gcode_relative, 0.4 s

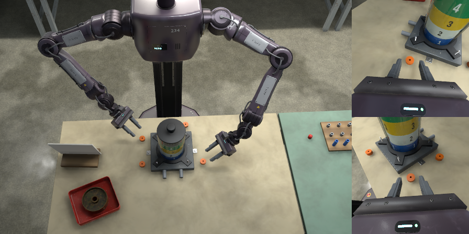R 306 -172 62, 43 64 -64, 83 -55 0, 44. L 456 187 62, 24 -73 -64, -95 -31 0, 45. Base. Camera 1251 -11 1643, -54 2 -84, 4 100 0

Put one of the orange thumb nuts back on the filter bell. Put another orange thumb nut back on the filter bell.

T1 G91 G1 X13.0 Y19.1 Z-30.4
T2 G91 G1 X7.3 Y-22.4 Z-30.6
